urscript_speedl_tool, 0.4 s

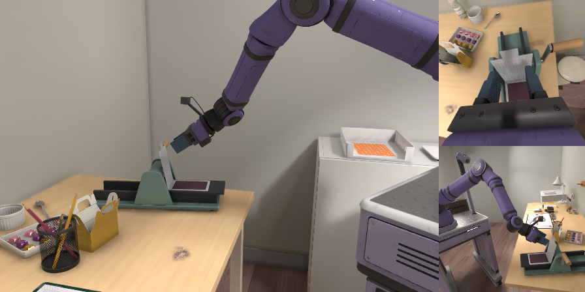R -125 280 1108, -82 57 4, 6 1 100, 48. Camera 472, 0 25 97, 100 -1 0

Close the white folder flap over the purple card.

speedl(in_tool([0.072, 0.000, 0.012, 0.03, 0.05, 0.00]), a=5)
rq_move(126)
